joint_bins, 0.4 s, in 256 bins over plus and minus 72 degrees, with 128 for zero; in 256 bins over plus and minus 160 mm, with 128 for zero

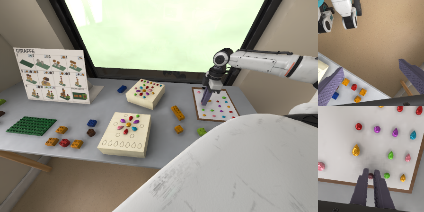R joints 69 97 -77 104 91 -82 -39, 334 -534 32, 1 0 -100, -73 69 0, 13. L joints 132 61 -94 110 -58 113 -125, 344 289 299, 0 0 -100, 0 100 0, 128. Torso joints 236. Base. Head -37 46. Camera 134 -49 466, 55 -42 -72, -61 -80 0

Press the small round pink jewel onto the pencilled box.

135 121 143 144 132 107 151 0 128 128 128 128 128 128 128 255 128 128 128 128 128 128
